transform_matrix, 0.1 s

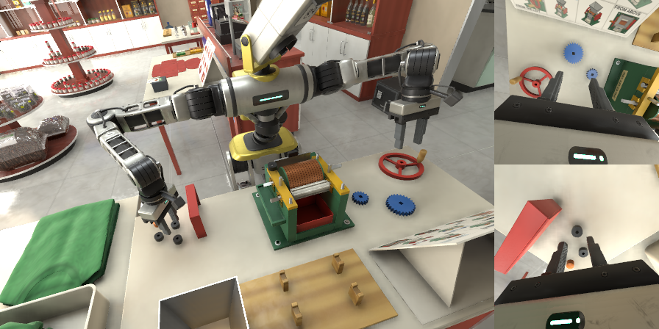R 314 -383 93, 0 0 -100, 89 -46 -1, 38. L 344 327 233, 20 1 -98, 4 -100 0, 50. Base. Camera 809 -192 661, -77 10 -63, 21 97 -11
right matrix: 0.465 0.886 -0.004 0.314 0.886 -0.465 0.004 -0.383 0.002 -0.005 -1.000 0.093; gripper: 0.038
left matrix: 0.978 0.040 0.205 0.344 0.039 -0.999 0.007 0.327 0.205 0.001 -0.979 0.233; gripper: 0.050
base: 0.000 0.000 0.000

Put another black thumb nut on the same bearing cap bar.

right matrix: 0.461 0.887 0.003 0.315 0.887 -0.461 0.000 -0.387 0.001 0.003 -1.000 0.062
left matrix: 0.978 0.040 0.204 0.344 0.039 -0.999 0.007 0.327 0.204 0.001 -0.979 0.233
